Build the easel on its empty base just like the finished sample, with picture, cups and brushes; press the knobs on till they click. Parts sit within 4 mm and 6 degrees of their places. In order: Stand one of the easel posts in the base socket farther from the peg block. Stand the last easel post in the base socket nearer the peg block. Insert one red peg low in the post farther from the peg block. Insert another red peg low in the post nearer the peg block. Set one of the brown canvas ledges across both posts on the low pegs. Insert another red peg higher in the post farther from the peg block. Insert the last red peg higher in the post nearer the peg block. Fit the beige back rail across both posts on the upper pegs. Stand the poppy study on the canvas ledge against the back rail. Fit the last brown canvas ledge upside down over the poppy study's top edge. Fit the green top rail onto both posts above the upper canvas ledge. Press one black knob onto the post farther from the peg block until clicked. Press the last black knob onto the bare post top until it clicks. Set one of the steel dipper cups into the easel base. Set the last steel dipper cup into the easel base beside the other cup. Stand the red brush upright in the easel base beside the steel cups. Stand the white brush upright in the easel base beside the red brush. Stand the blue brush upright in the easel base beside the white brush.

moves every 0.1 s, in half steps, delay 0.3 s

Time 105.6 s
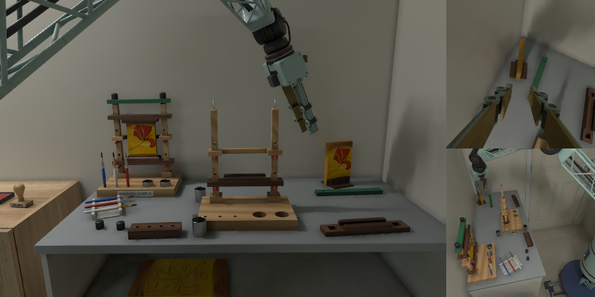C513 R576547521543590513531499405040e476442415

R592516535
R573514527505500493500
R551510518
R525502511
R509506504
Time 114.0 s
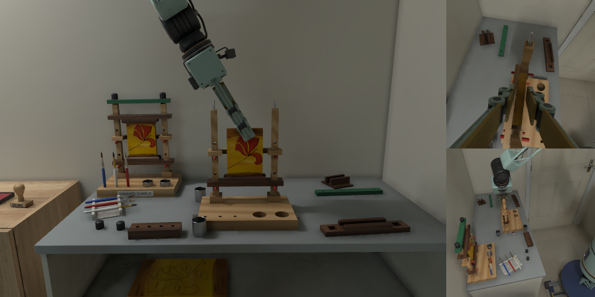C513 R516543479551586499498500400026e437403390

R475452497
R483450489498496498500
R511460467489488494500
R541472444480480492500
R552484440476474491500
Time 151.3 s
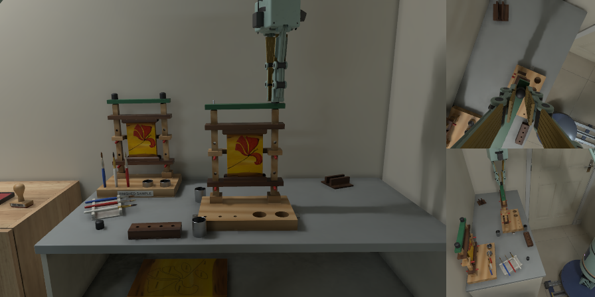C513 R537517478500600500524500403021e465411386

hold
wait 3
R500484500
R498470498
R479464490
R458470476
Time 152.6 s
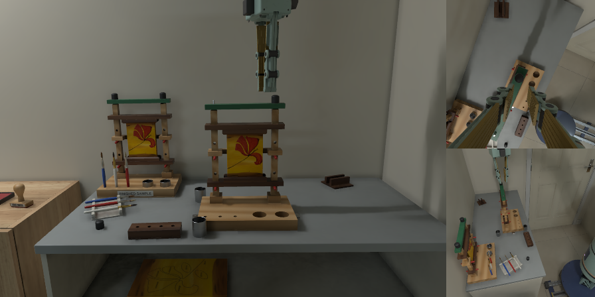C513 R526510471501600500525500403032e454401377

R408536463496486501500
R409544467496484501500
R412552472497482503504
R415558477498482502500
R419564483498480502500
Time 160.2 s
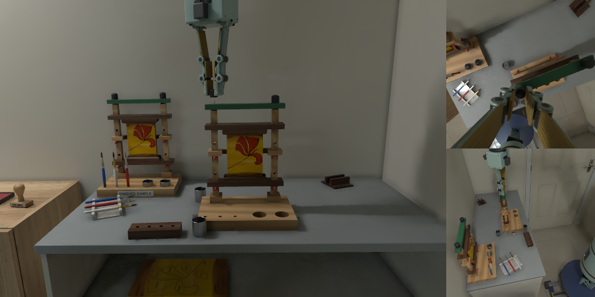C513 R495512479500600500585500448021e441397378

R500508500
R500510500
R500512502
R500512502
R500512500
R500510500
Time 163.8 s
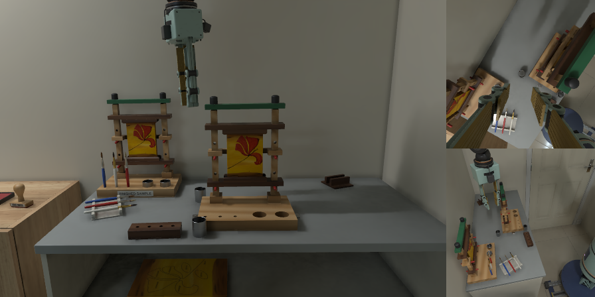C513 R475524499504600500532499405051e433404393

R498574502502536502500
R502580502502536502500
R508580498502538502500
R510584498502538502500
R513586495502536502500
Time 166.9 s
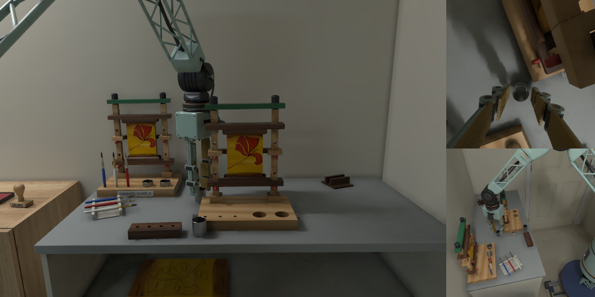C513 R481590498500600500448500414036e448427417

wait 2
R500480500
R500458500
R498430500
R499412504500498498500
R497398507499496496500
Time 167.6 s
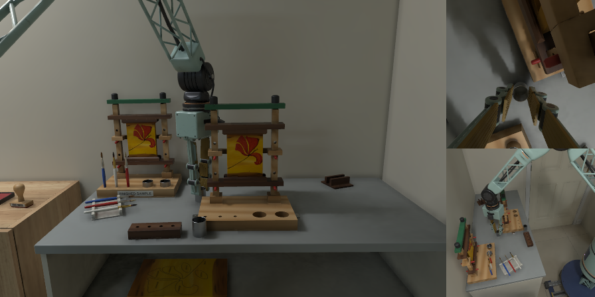C513 R481587498500600500448500414035e447425415

R496394509499496494500
R491392506498492490500
R485396497499486484500
R476420473499478478500
R472450445501474475500
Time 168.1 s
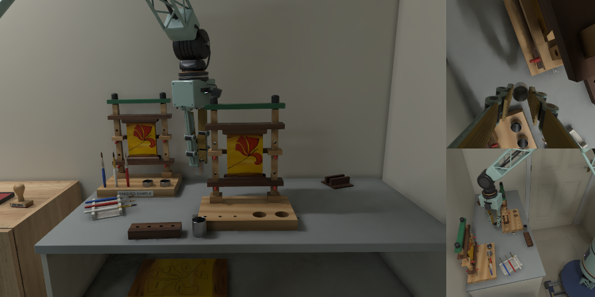C513 R480561499504600501451503413035e440413404

R474482420499476478500
R483508401498480482500
R494526397496484489500
R504532395495486495500
R519538400494490501500
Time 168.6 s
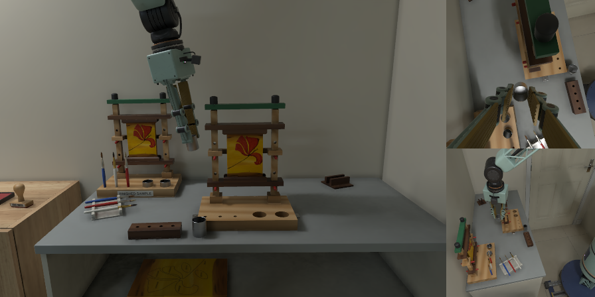C513 R474547486523597506472512405035e426398385

R533544405495494505500
R549548414494496510500
R562548427494498511500
R576548443493502514500
R587548459493502514500
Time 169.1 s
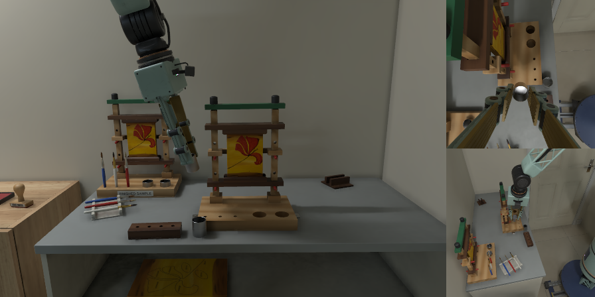C513 R479557458525597507483512402035e430392373

R596546481495502513500
R598542499497504513500
R601538515497506513500
R598534526496504511500
R582528531497502507500
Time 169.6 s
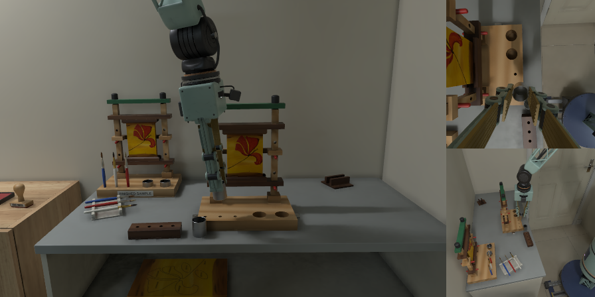C513 R502570447510600503481505402035e452401379

R564522529500502502500
R534522517502502500500
R510522506
R498514502
hold
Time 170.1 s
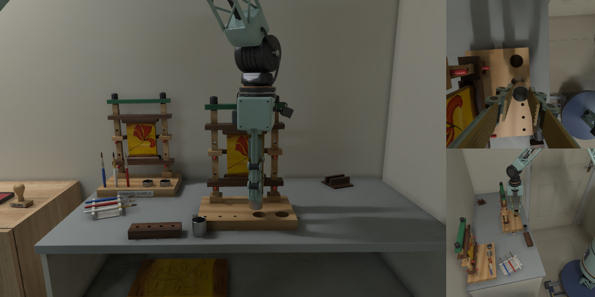C513 R524578454498600499478499403035e470415388

hold
hold
hold
R500502500
R500504498
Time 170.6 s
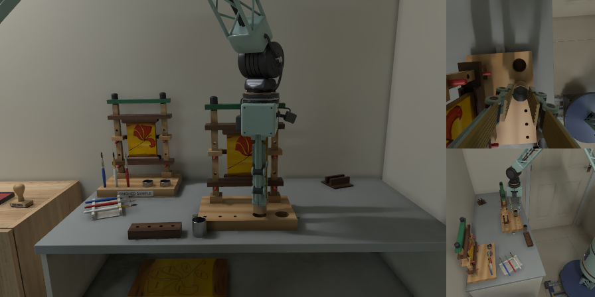C513 R524581454500600500478500403035e470415388

R500506498
R498508500
R500510500
R500510500500490500500
R500506500500476500500
R500504502500466500500
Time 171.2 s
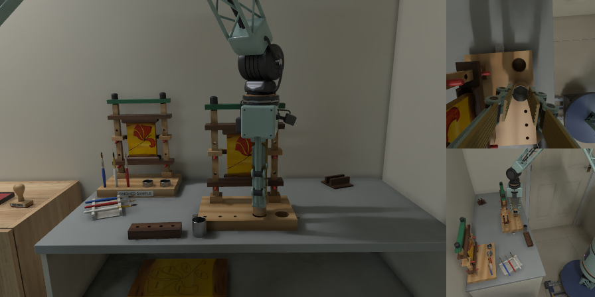C513 R524583454500600500478500403035e470416389

R500502500500464500500
R500504500500466500500
R500504500500468500500
R500506500500476500500
R500508500500488500500
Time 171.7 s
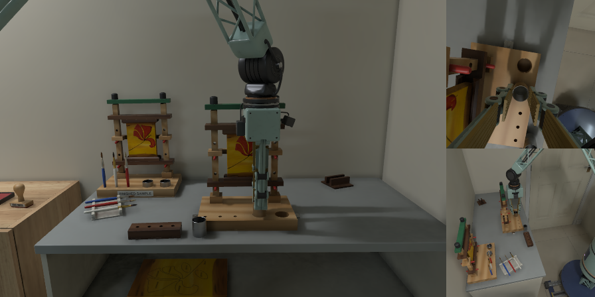C513 R524584454500600500507500400035e471416390

R500510500502496498500
R500510500
R500510500500500500500
R500510502
R500510500
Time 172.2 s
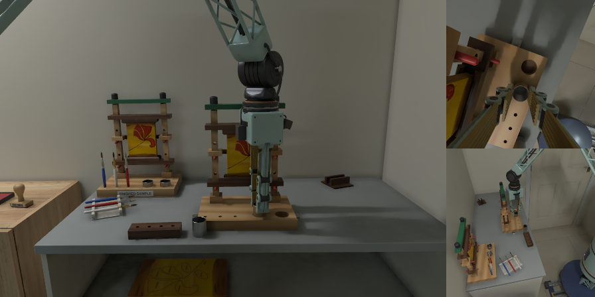C513 R524587454501600500519500402035e471417391

R500510500
R500510500
hold
hold
R500500500500500500511
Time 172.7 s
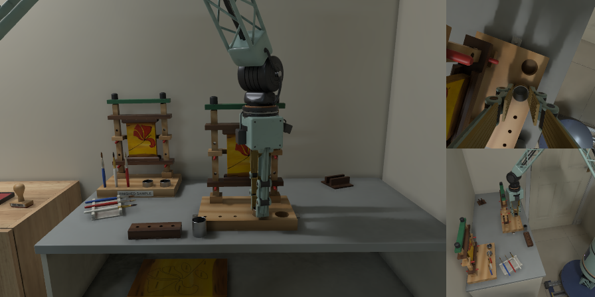C513 R524589454500600500519500402035e472419392

hold
hold
hold
hold
hold
R500482500
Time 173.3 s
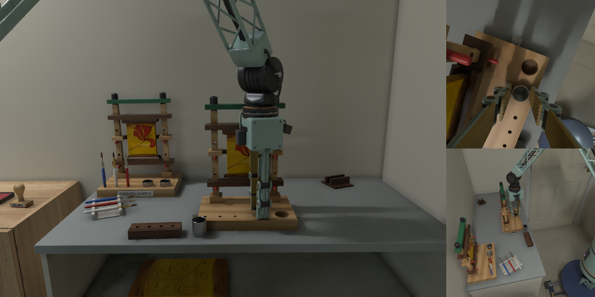C513 R524589454500600500519500402046e472419392

R500466500500498500500
R493462497502492498500
R484472493502484498500
R475482489502474498500
R471492488503468495504
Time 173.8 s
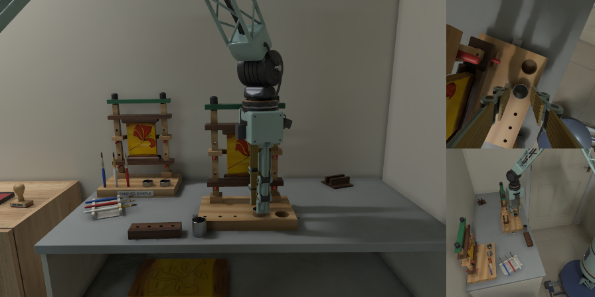C513 R524584454501600501521500402046e470415389

R464496485503464495500
R464496483501464496506
R466496485499464496500
R464498483500464498500
R462498484500464498500
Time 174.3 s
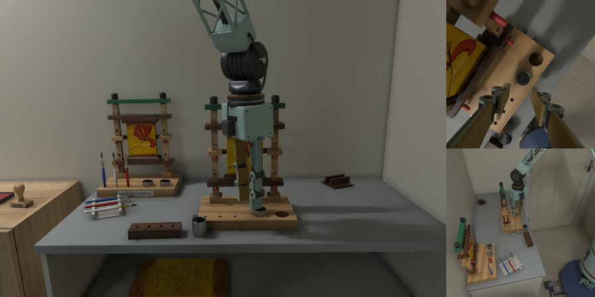C513 R515581450505600504549501413052e463409385

R460498484498464498505
R456500485496464501500
R456500485496464501500
R451498484497464503503
R448498485495464503500
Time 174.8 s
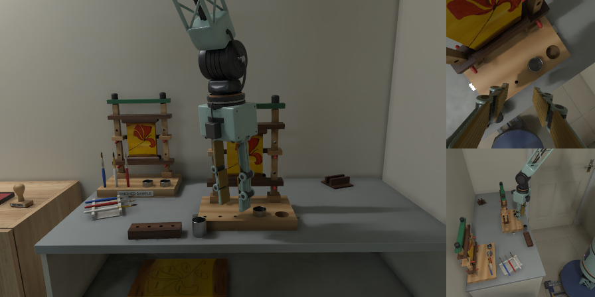C513 R504581446506600505577499436057e456404382

R444500486493466506500
R440500488493468508500
R450500495495476507500
R463498498495484505500
R482500500
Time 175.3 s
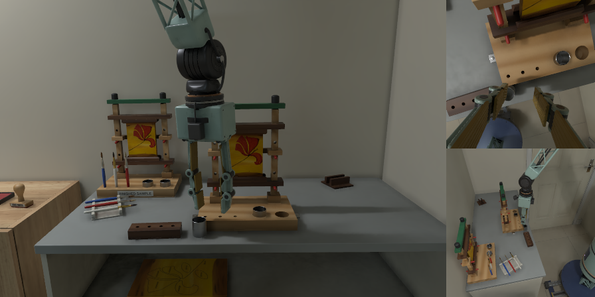C513 R490580442503600502594498465060e449401380

hold
hold
R500500500500500502500
R500500500
hold
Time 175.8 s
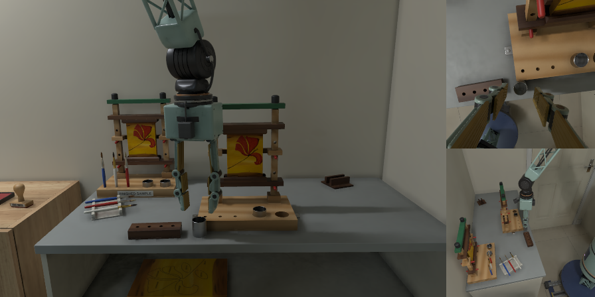C513 R485580442501600500596499472060e447401381

R500502500
R500512500
R500524500
R498532500
R498532500
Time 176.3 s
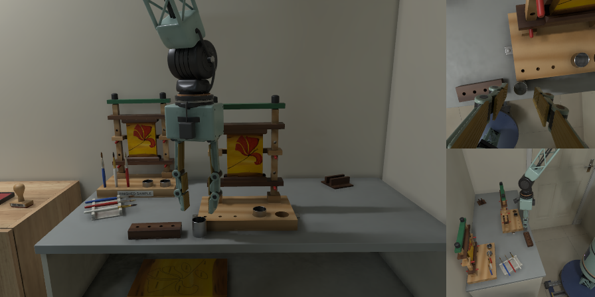C513 R485581442500600500596500472060e448401382

R500532500
R500526500
R500514500
hold
hold
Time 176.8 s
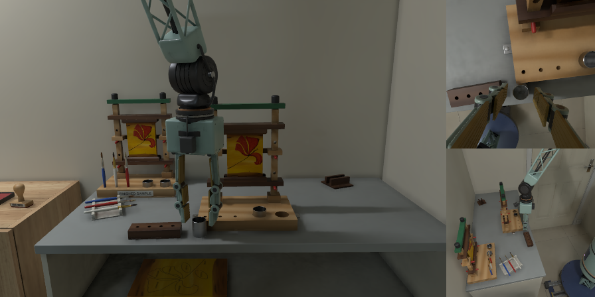C513 R484590442500600500596500472060e451406387

R500500500500500500464
R500500500
hold
hold
hold
hold
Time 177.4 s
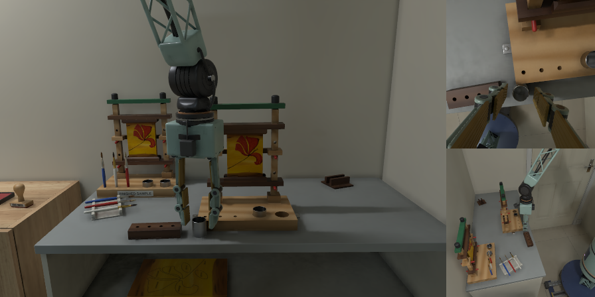C513 R484590442500600500596500472054e451406387

hold
hold
R500484500
R506466499
R530456496
R558458494
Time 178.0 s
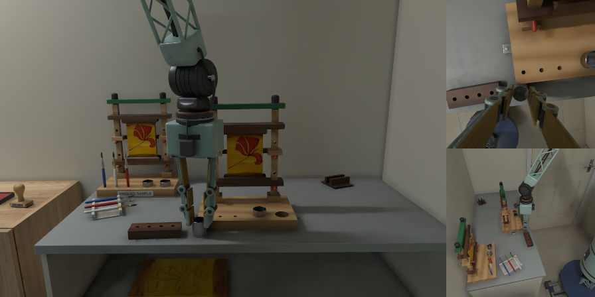C513 R484590442500600500596500472034e451405387

R581460495
R592460500
R594466510
R596472520499504496500
R596484528499512496500
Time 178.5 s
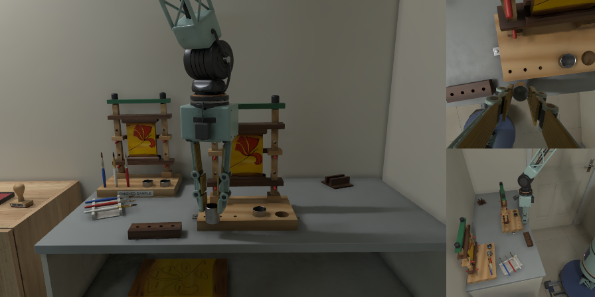C513 R498578441499600501596501472034e456403379

R595494535501518496500
R594508537501520496500
R590518538501520496500
R574526531501516496500
R554528521501510496500
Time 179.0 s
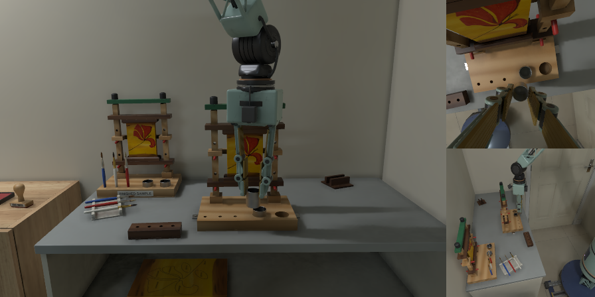C513 R524573448498600500593502463034e469411382

R527526513
R509526504
hold
R498506500
R498500500
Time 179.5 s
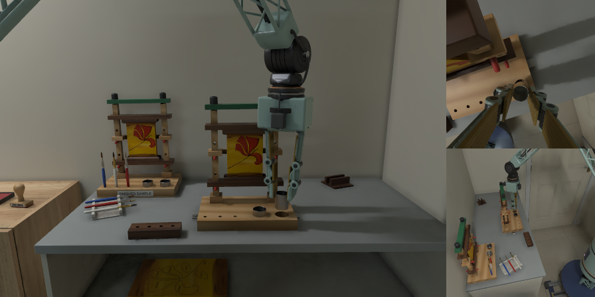C513 R539579454499600500588501453034e478419388

R500502500500502500500
R500500500
hold
hold
R500502500
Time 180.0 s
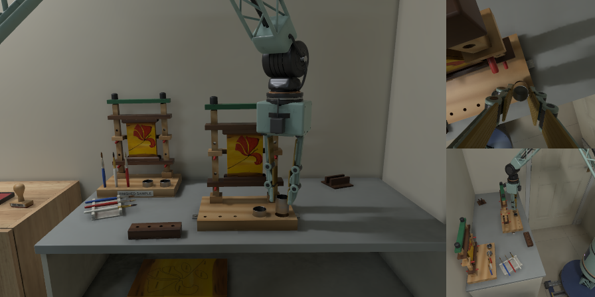C513 R539581454500600500588500453034e478419388

R500504500
R500508500
R500510500
R500512500500496500500
R500508500500482500500
R500504500500470500500
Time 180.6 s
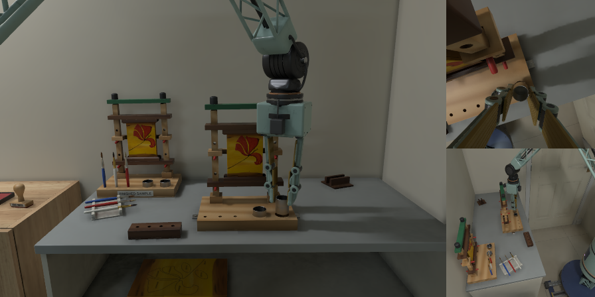C513 R539582454500600500588500453034e478420389

R500502500500466500500
R500502500500464500500
R500504500500466500500
R500504500500472500500
R500508500500482500500
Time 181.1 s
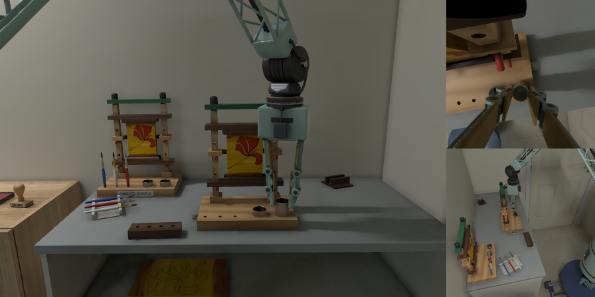C513 R539584454500600500597500474034e479421389

R500510498500492500500
R500510500
R500510500
R500510500
R500512500
